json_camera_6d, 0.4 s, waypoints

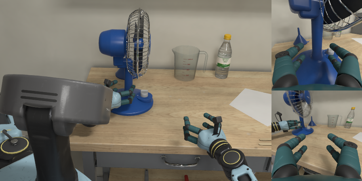R 200 106 1009, -30 -43 85, 96 -13 26, 56, tips 19 -36 131, 19 36 131, -19 36 131, -19 -36 131. L -49 -6 1227, 48 -40 78, 88 25 -41, 66, tips 19 41 131, 19 -41 132, -19 -41 132, -19 41 132. Camera 681, 2 -87 -49
{"right": {"position": [0.200, 0.106, 1.009], "rotation": [0.000, -0.892, -0.452, 0.955, -0.134, 0.264], "gripper": 0.056, "thumb": [0.019, -0.036, 0.131], "index": [0.019, 0.036, 0.131], "middle": [-0.019, 0.036, 0.131], "ring": [-0.019, -0.036, 0.131]}, "left": {"position": [-0.049, -0.006, 1.227], "rotation": [0.027, -0.880, -0.473, 0.875, 0.250, -0.414], "gripper": 0.066, "thumb": [0.019, 0.041, 0.131], "index": [0.019, -0.041, 0.132], "middle": [-0.019, -0.041, 0.132], "ring": [-0.019, 0.041, 0.132]}}

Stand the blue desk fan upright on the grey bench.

{"right": {"position": [0.200, 0.106, 1.009], "rotation": [0.000, -0.892, -0.453, 0.955, -0.135, 0.265], "gripper": 0.056, "thumb": [0.019, -0.036, 0.131], "index": [0.019, 0.036, 0.131], "middle": [-0.019, 0.036, 0.131], "ring": [-0.019, -0.036, 0.131]}, "left": {"position": [-0.033, -0.020, 1.253], "rotation": [0.028, -0.881, -0.473, 0.876, 0.250, -0.413], "gripper": 0.050, "thumb": [0.019, 0.032, 0.131], "index": [0.019, -0.033, 0.131], "middle": [-0.019, -0.033, 0.131], "ring": [-0.019, 0.033, 0.131]}}
